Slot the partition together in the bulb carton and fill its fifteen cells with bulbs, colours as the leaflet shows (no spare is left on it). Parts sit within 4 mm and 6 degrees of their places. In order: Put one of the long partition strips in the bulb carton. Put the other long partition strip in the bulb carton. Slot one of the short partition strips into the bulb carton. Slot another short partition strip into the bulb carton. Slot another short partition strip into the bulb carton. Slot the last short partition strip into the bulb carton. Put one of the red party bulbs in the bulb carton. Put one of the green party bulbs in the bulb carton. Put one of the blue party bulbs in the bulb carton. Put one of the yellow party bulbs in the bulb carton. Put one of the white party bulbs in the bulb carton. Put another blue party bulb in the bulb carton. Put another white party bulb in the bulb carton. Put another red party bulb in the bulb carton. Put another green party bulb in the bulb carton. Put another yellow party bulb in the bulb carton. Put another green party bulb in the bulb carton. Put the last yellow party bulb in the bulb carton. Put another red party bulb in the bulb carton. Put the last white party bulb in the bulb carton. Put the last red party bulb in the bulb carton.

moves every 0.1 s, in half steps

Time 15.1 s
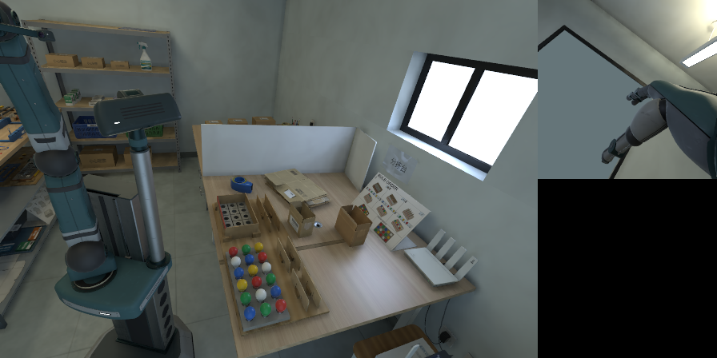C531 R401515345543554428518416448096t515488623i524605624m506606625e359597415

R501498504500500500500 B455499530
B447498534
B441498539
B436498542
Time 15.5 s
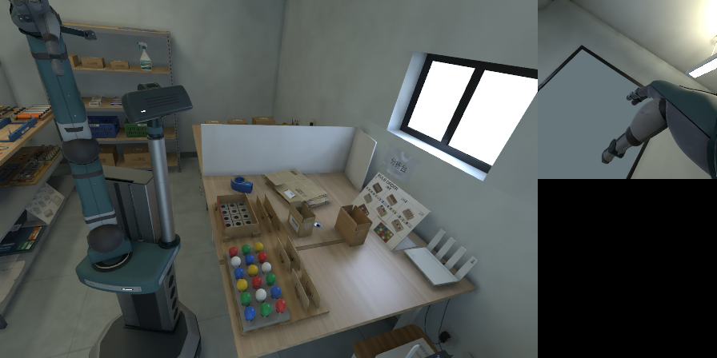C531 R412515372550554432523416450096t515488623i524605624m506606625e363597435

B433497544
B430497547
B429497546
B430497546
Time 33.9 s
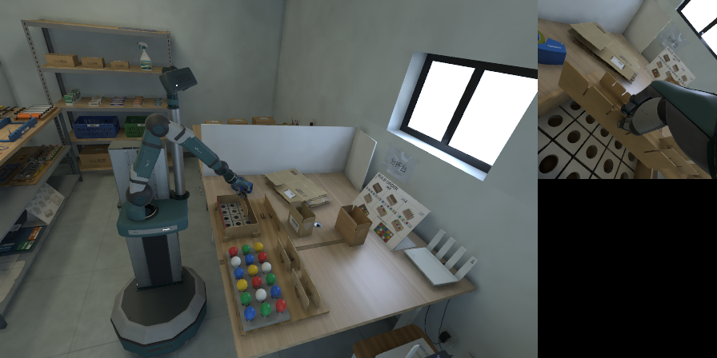C531 R482710552504600504592495539000t515540624i524553625m506552625e395601508

R498500500500500500500
hold
hold
R502502491
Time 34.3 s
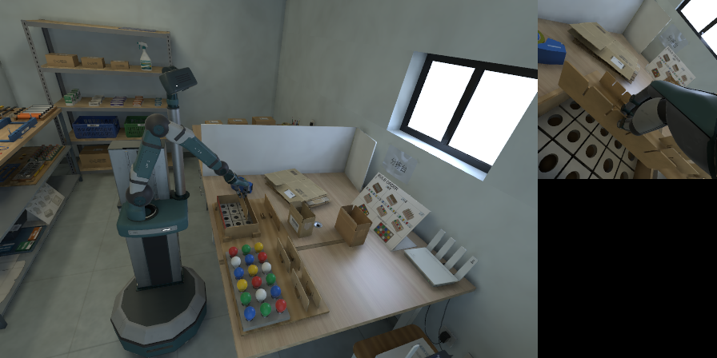C531 R482710552504600504592495539000t515540624i524553625m506552625e395601508

R505506485498500498500
R507508482
R505506485498500500500
R504504489498500500500
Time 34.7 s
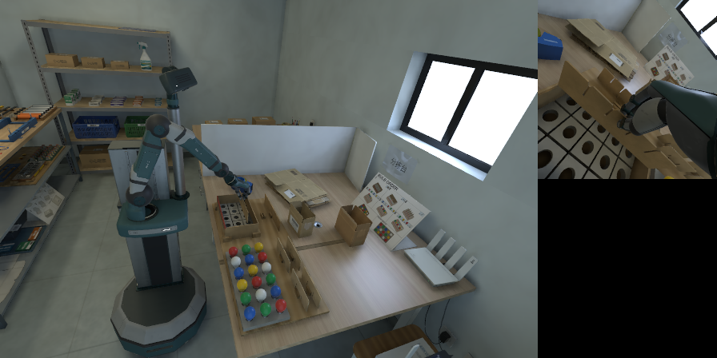C531 R483712549504600502592495538000t515540624i524553625m506552625e395601508

hold
hold
hold
B502500500
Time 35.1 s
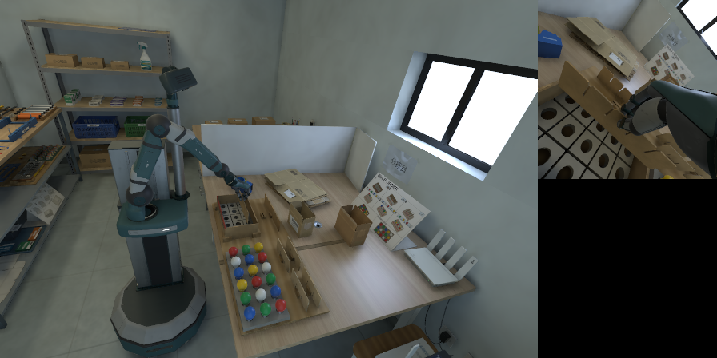C531 R484712548504600502592495538000t515540624i524553625m506552625e396602508

B507500500
B511500500
hold
hold
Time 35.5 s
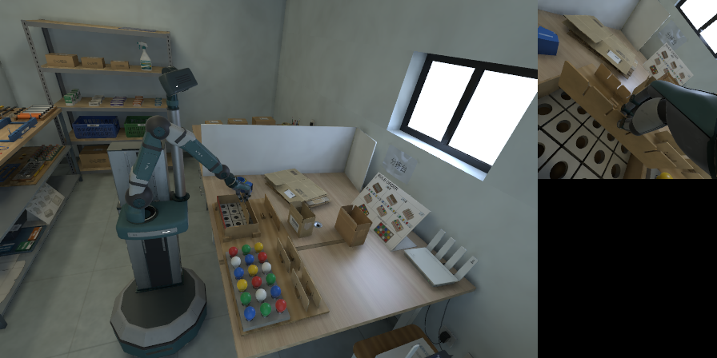C531 R485712545504600502592495538000t515540624i524553625m506552625e397602505

hold
hold
hold
hold
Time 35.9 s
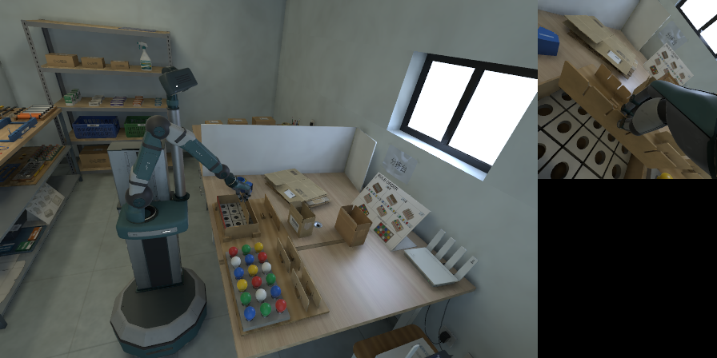C531 R484712545504600502592495538000t515540624i524553625m506552625e396602505

hold
R496500511
R494500520502498502500
R493500518
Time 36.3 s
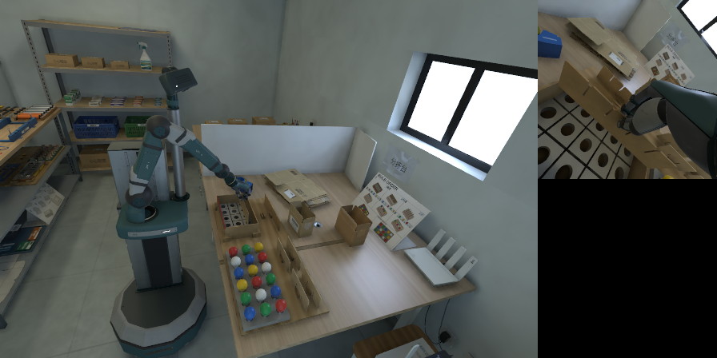C531 R484712548504600502592496539000t515540624i524553625m506552625e397602505

hold
hold
R500498500i499495498m499487492
hold
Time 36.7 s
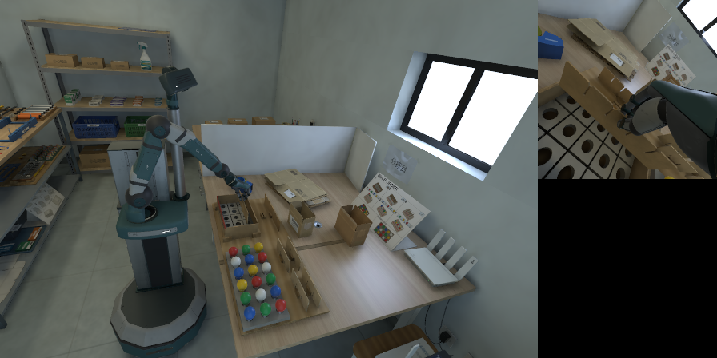C531 R483712548504600503592496539000t514540624i524554625m504551625e396602506

hold
R500502500m502489494
R500504500
R500510500
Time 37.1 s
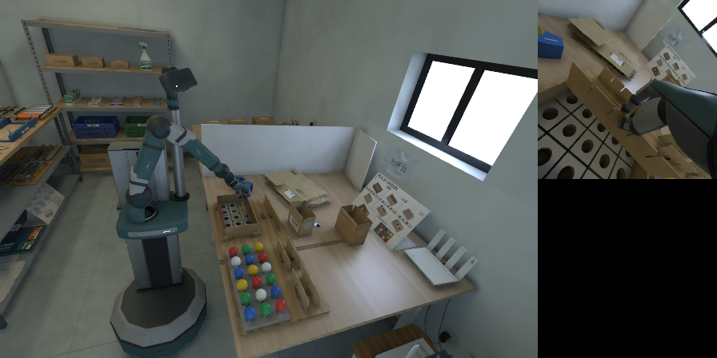C531 R483712548504600503592496539000t514539624i524554625m502550624e397602506

R498518500
R498526500
R500534500t499517493i499493497
R500544498
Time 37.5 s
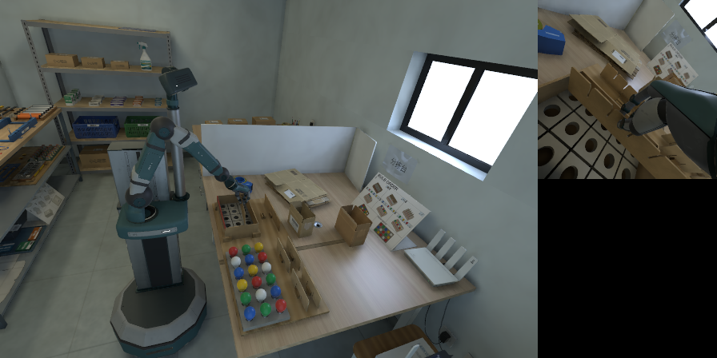C531 R483719548504600503592496539000t514539624i524554625m502549624e400603507

R500548498
R500542500
R496540501t503519493i498492497m503494498
R498538500
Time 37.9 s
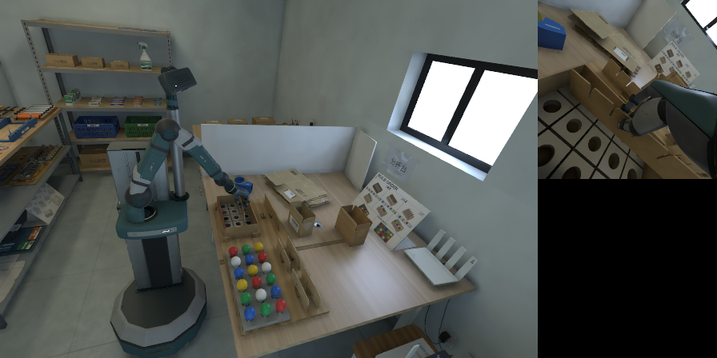C531 R484724548504600503592495539000t515539624i524553625m504549624e405605509

hold
hold
hold
R498508500
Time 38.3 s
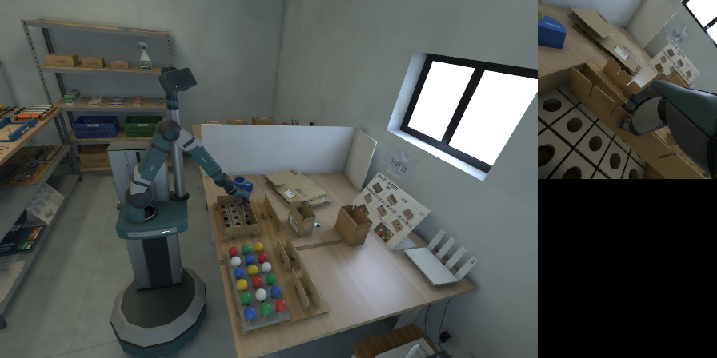C531 R484725548504600503592495539000t515539624i524553625m505549624e405606509

R496498501
R498482502
R498464502
R500450500
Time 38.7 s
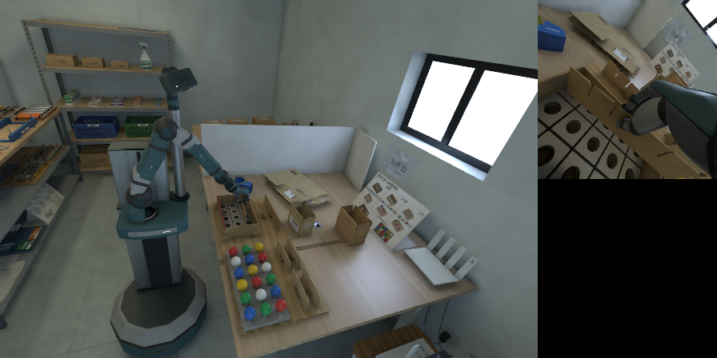C531 R483720548503600503592496539000t516539624i525554625m505550625e402604508

R500448500
R500454500
R500462500
R498478500m500491495
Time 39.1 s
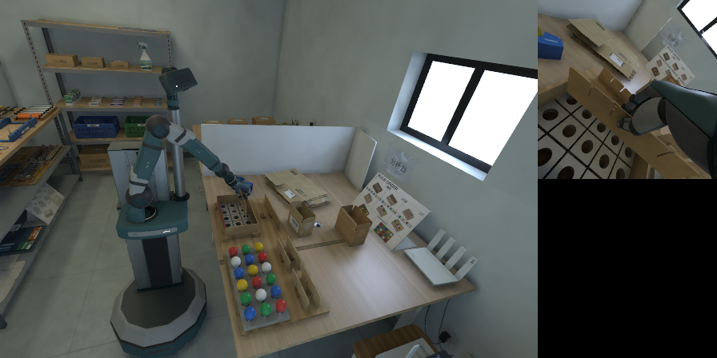C531 R483711548504600503592496539000t516539624i525554625m505550625e396602505

R500492500
hold
R500500500
R500498500
R500490500504506499500
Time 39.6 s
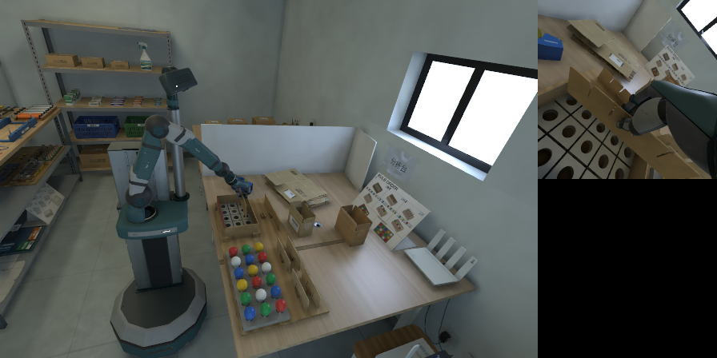C531 R483710548504600503592496539000t516539624i525554625m507550625e396601505

R500484502510510500500
R502490510515514501500
R503500516517516503500
R506510517517518503500
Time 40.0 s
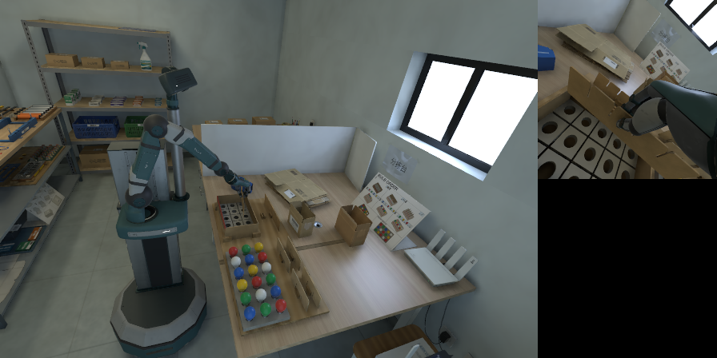C531 R484708550504599511595493530000t516539624i525554625m507550625e395601505

R505516515517518503500
R502520512515516503500
R501520506513512501500
R500512502
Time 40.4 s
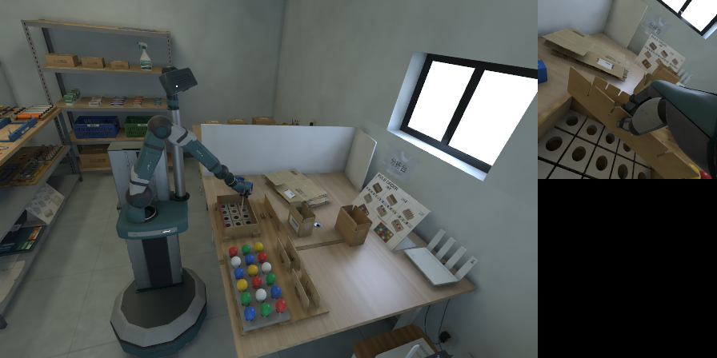C531 R485712553503597522598493518000t516539624i525554625m507550625e398602507

R500504500502502500500
hold
hold
B504500504
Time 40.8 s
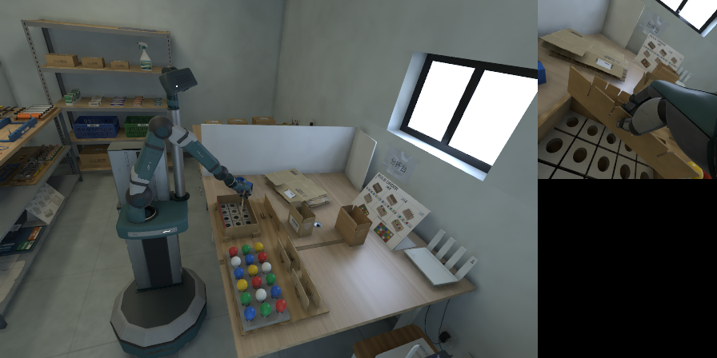C531 R485713553504597523598492517000t516539624i525554625m507550625e398602507

B514500515
B529501530
R500500498 B543502545
R500500500 B554503555
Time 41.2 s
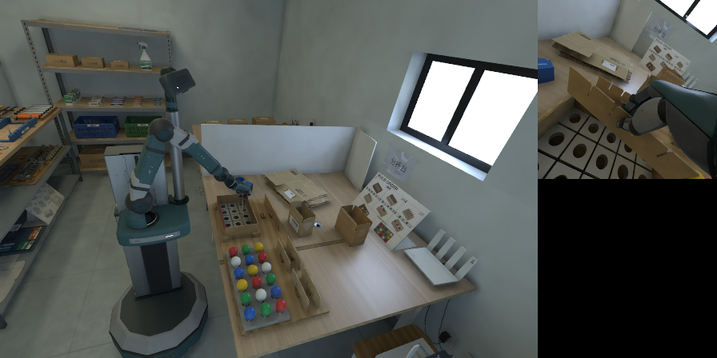C531 R484713552501597523596492527000t516539624i525554625m507550625e402602499

B559503560
B559503560
B554503555
R498500502 B545502546
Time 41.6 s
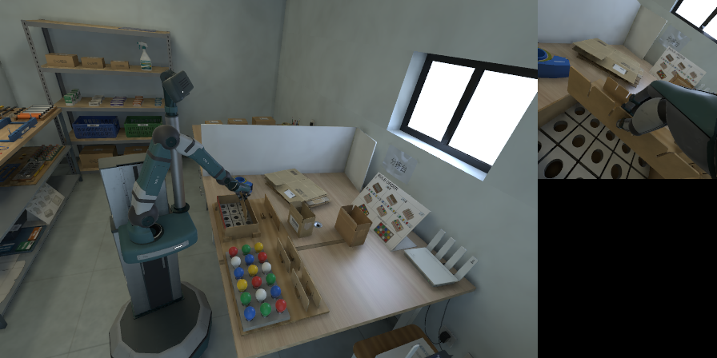C531 R483713549497597523590492543000t516539624i525554625m507550625e411603483

B532501533
Rt501518493i498493497m499490494 B517501517
R498500502
R500500500
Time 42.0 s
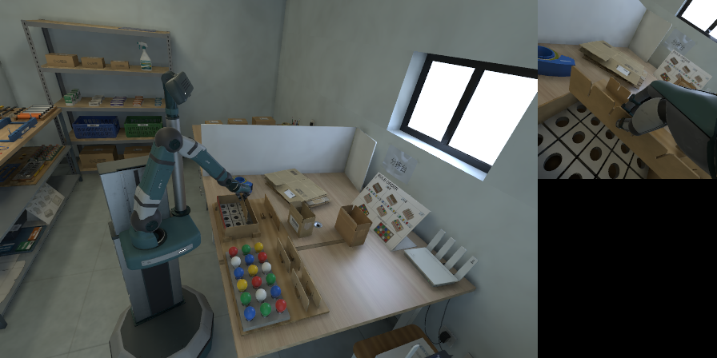C531 R483713548496597523588492547000t517539625i525554625m508550624e416602477

hold
hold
hold
hold
R498504500500498498500 B500500500
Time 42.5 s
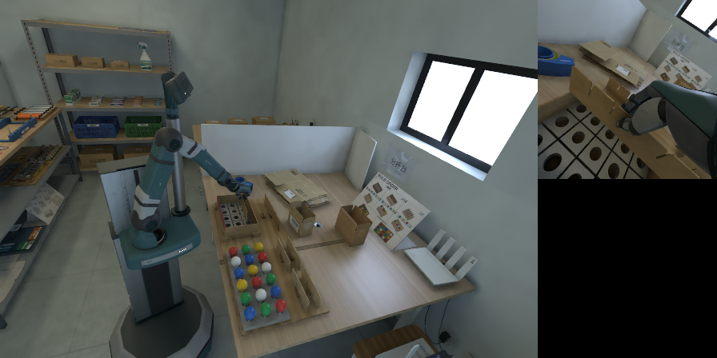C531 R483713548497597523588492547000t517539625i525554625m508550624e416603477

R496506498501496494500
R496508498501496492500
R496508498501496494500
hold
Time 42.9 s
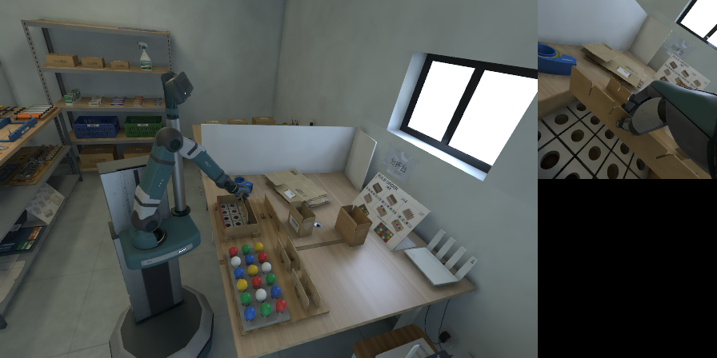C531 R483715548500597523586488549000t517539625i525554625m508550624e416603478

Ri498494498m497490494
hold
hold
R500506500
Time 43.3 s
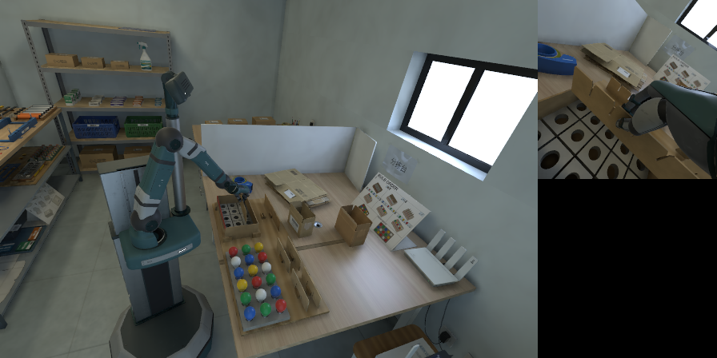C531 R483715548500597523586488549000t517539624i524554625m508549624e416603478

R500512500500500498500
R500514500
R498512500
R498508500
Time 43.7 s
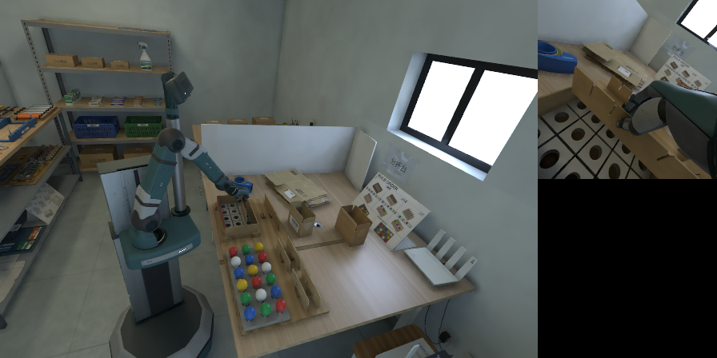C531 R483717548501597524586487550000t517539624i524554625m508549624e417604479

R498504500500500500500
R500500500
hold
hold
R498502498502500498500
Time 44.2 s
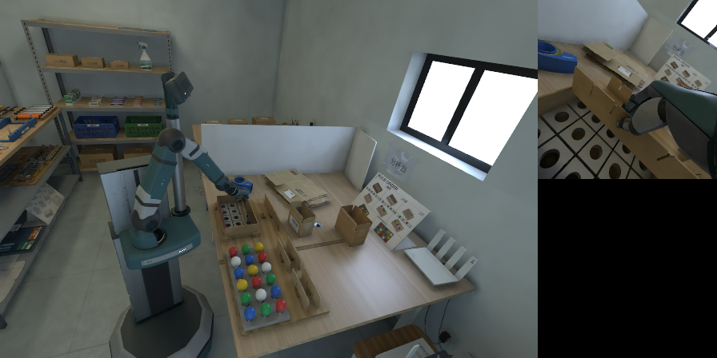C531 R483718548501597524586487550000t517539624i524554625m508549624e418604479

R496504498503500494500
R496504498505498492500t499518493i498494498m497489494
R496504500505498492500
R496504498505498492500
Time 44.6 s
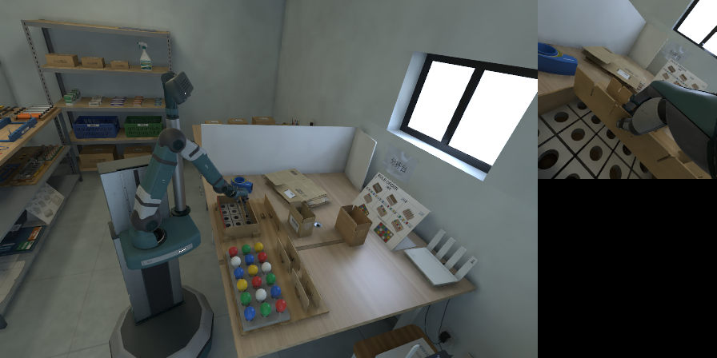C531 R482719548505596527585481550000t516539624i524555626m505549624e418604480

R496504498505498492500i499493497m500492495
R496504498505498494500
R496506498503498494500
R496504498
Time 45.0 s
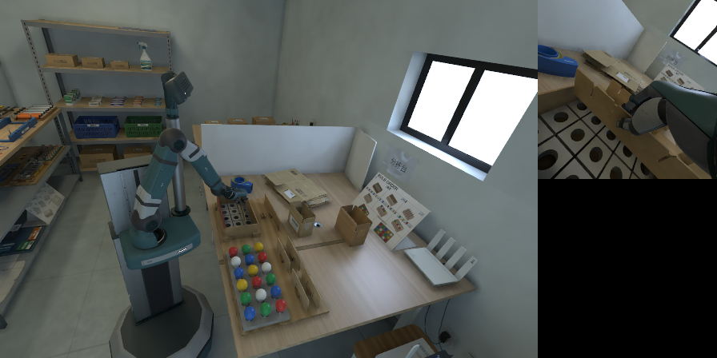C531 R482719548510595529583476551000t517539624i525555625m506549624e418604480

hold
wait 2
R500500500
R500500500500502502500
R502498502500502504500
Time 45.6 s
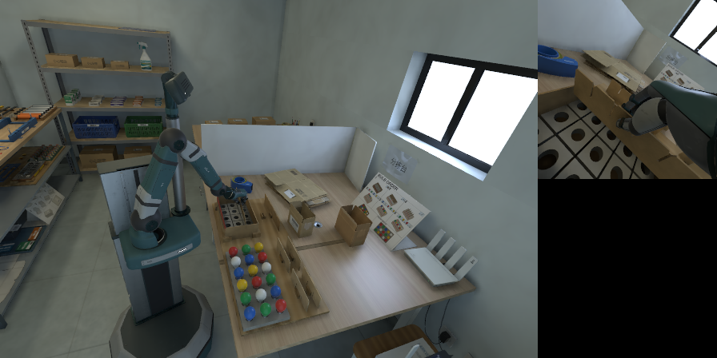C531 R482719548509595529583477550000t517539624i525555625m506549624e418604480

R504498502499504508500
R504500502499508512500
R504500500498510514500
R504502498498510516500
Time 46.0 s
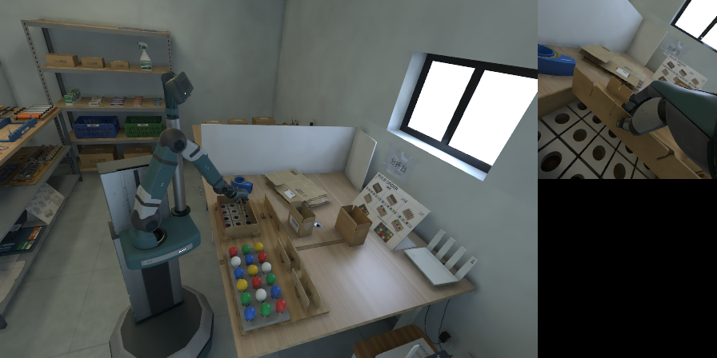C531 R482719548502596528588485546000t516539624i525555625m506550624e419604480

R502506498498510516500
R498512498498510514500
R496516498501508512500
R494520497
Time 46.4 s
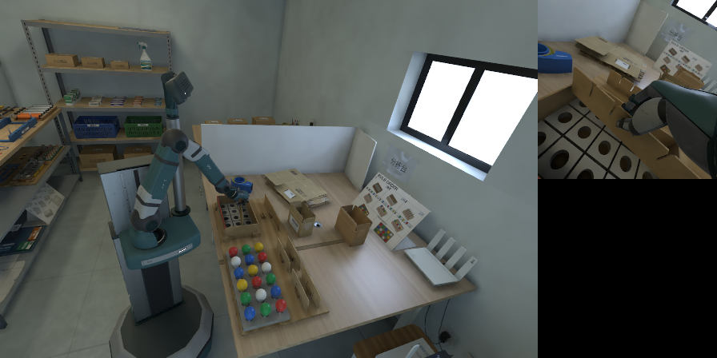C531 R482722547494596528591494540000t516539624i525555625m506550624e420605481

R492522495500502504500t498517493i498494498m499491495
R491524495
R490524497500500502500
R492520499
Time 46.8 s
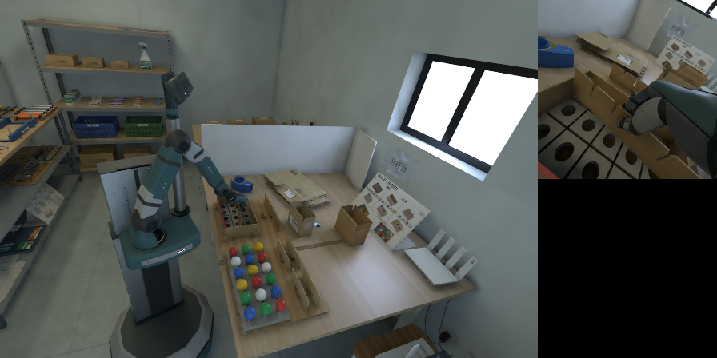C531 R480727547493596528592495540000t516539624i524555625m505550624e422606483

R494516499500500502500
R496512498
R498508498
hold
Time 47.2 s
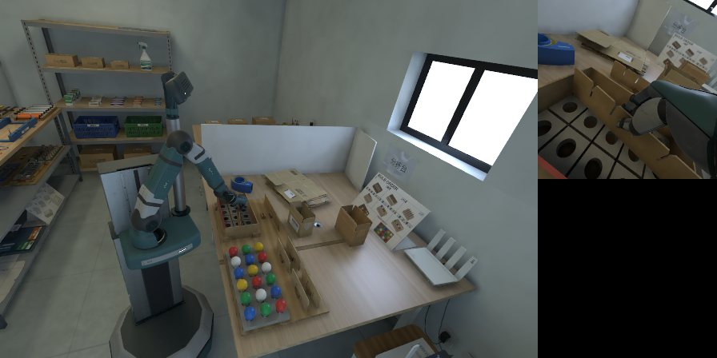C531 R479730547492596528592496540000t516539624i524555625m505550624e423607485

hold
R500500500
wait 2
R500500502498498500500
R502500502496498502500
R504500502496496502500
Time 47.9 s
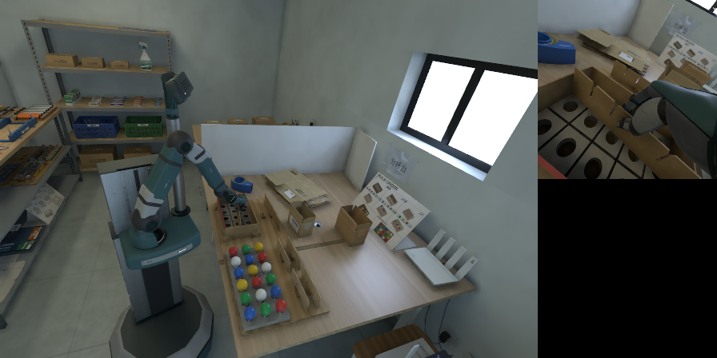C531 R479730547491596526591497540000t516539624i524555625m505550624e423608485

R506500503496496498500
R504502502498496496500
R502502502498496496500
R500502500501496494500
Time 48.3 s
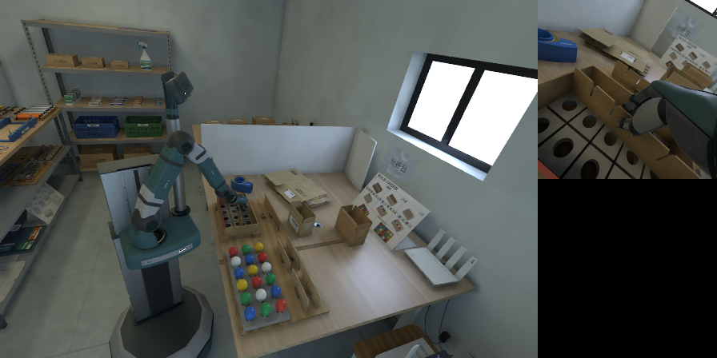C531 R480730547493597524590496543000t516539624i524555625m505550624e424608485

R500502500501496494500
R500504500501496494500
R502502502503496494500
R502502500503496492500
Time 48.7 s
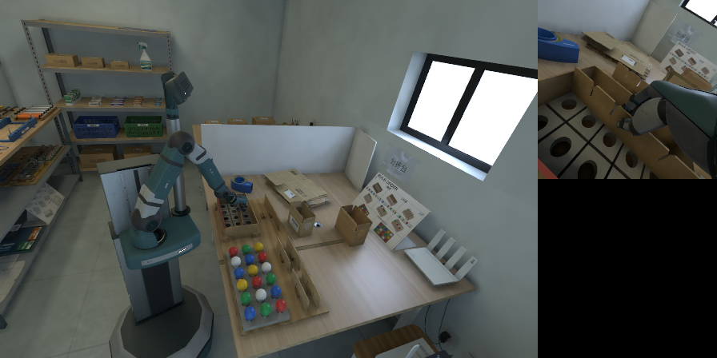C531 R480731548496597525589492546000t516539624i524555625m505550624e424609486

R504500500503496490500
R504500500503496490500
R502500500503496492500
R502502500503496492500
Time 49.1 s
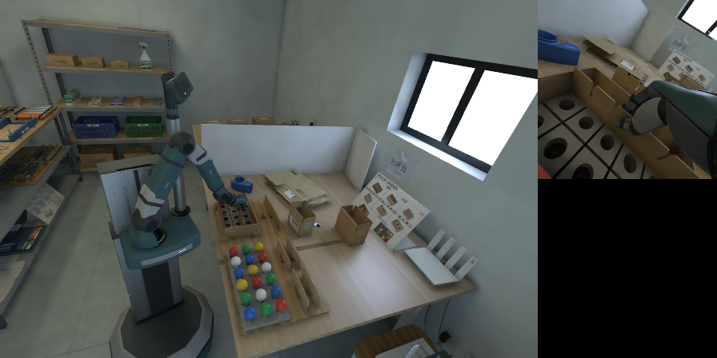C531 R481731548502596527587485548000t516539624i524555625m505550624e425609486

R502502500503498492500
R502502500503498494500
hold
hold
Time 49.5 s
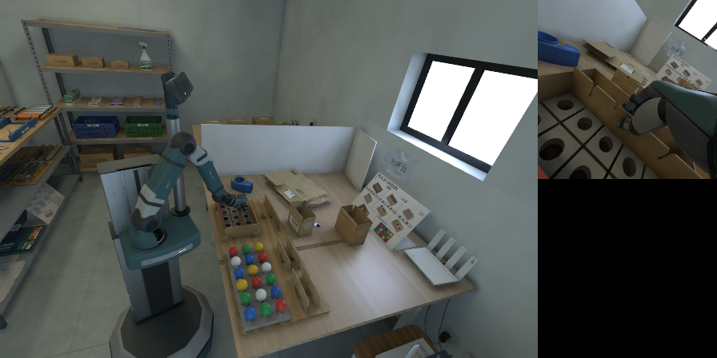C531 R482731548506596528585480549000t516539624i524555625m505550624e426610487

R500498500500500498500t498516493i499493497
R498498500
R498498500500498496500
R498498500500498496500
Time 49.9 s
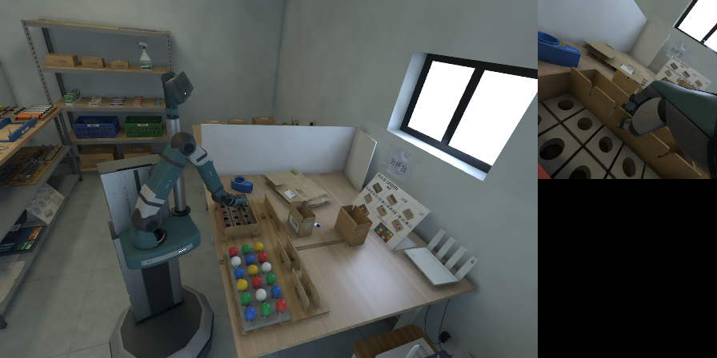C531 R482731548507596529584479550000t515539624i524554625m505550624e425610487

R498498500500498496500
hold
R500500498500500498500
hold
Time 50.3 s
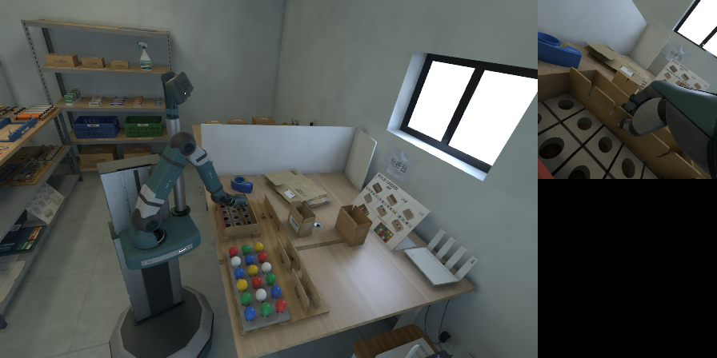C531 R482731548508595529583477550000t515539624i524554625m505550624e425610487

R500500500
hold
hold
R506498503498500502500
R509498505496500504500
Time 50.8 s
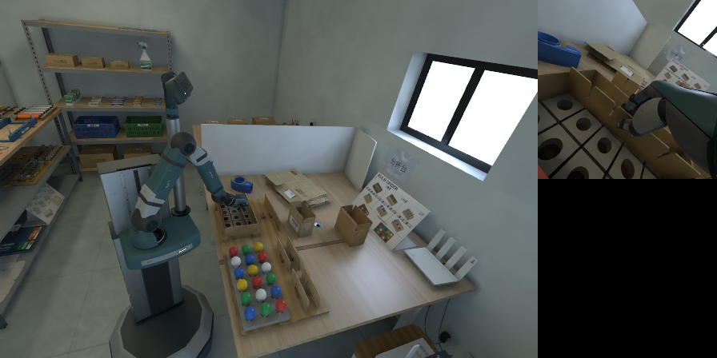C531 R482731548508595529583478551000t515539624i524554625m505550624e426610487

R511498505496500504500
R510500503
R508500501498500502500
R502502500
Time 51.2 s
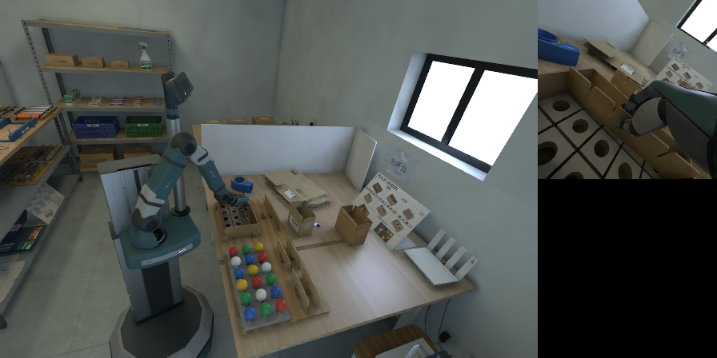C531 R484731549506596526584481551000t515539624i524554625m505550624e426610487

R498502500
R494500497
R494500497500500502500
R494500497
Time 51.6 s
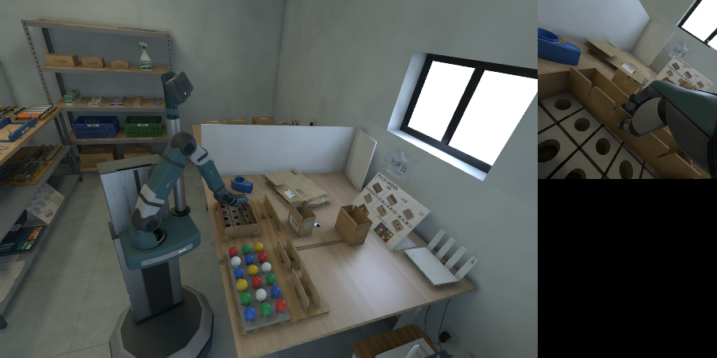C531 R483731548505596526584482551000t515539624i524554625m505550624e426610487

R494502497500500502500
R494502497500500504500
hold
R496500500500500502500
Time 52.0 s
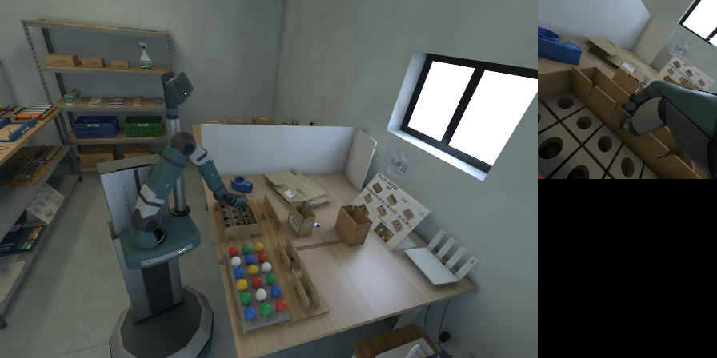C531 R482731548504597525585483551000t515539624i524554625m505550624e426610487

R496502500500500502500
hold
R500502500500500502500
hold
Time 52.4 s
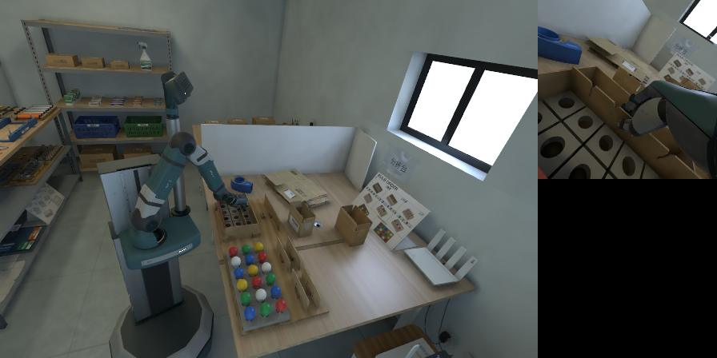C531 R482731548503597525585484550000t515539624i525554625m505550624e425610487

hold
hold
R500500500500502504500
R502500500499502506500
R502500500499502506500
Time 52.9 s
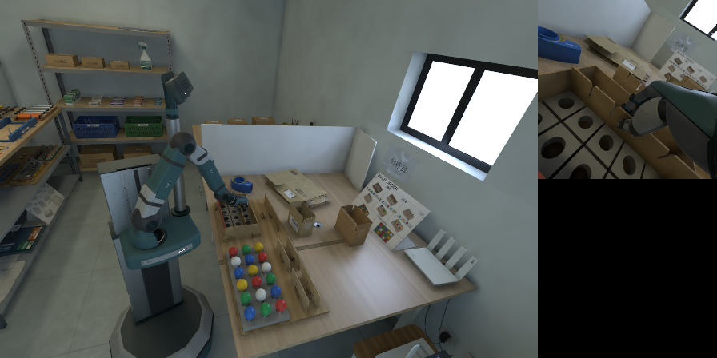C531 R482732548501597525586486549000t515539624i525554625m505550624e426610487

R502500500500502504500
R500500500500502502500
R500502500
R498504500502500500500
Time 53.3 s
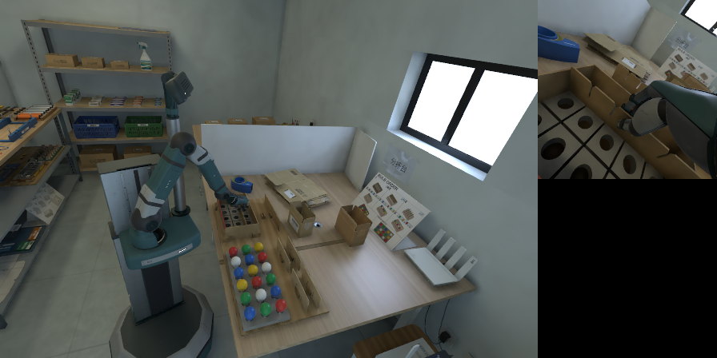C531 R482732548500597524587488548000t515539624i524554625m505550624e426610487

R498506500
hold
hold
R500500500
hold
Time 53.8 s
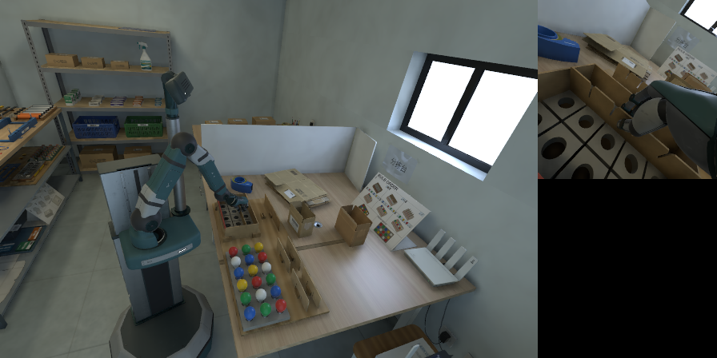C531 R482733548500597525587488548000t515539624i524554625m505550624e426610488

hold
R502502500500502504500
R504504502497506510500
R506506503497506512500
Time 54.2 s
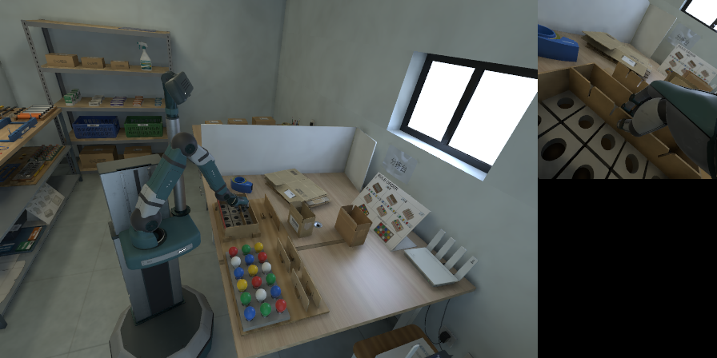C531 R482733548497597524588491546000t515539624i524554625m505550624e427610488

R506510501497506510500
R504512500497504508500
R504514500497504506500
R502512500t500517494i498496498m500490494
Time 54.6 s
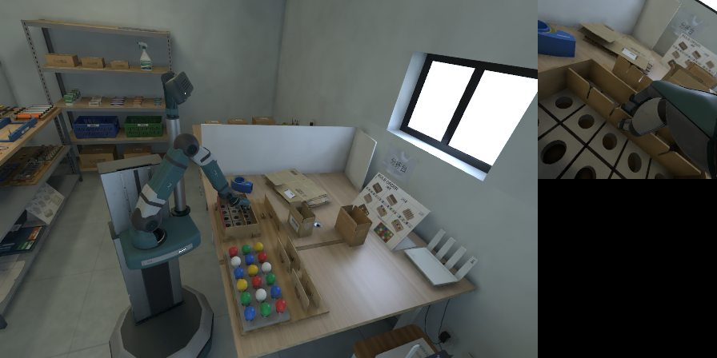C531 R483736548492597522590497544000t515539624i524553624m505550624e428612489

R502508500500502502500
R500504500
hold
hold
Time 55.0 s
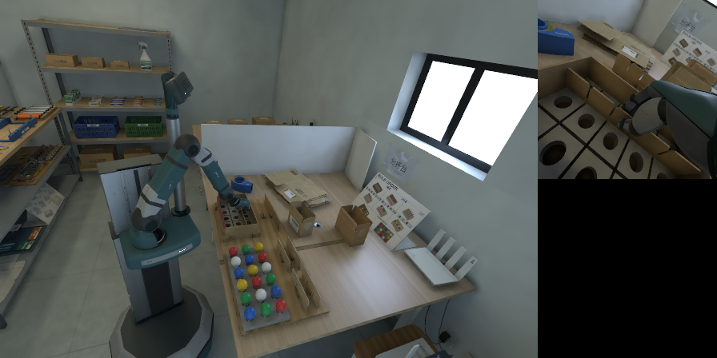C531 R483737549491597522590498543000t515539624i523553624m506550624e429612490

Rt500509497i500497499m500494497
R500500498t500499500i500499500m500499500
Rt500498500i500502500m500502500
Rt500496500i500504500m500504500
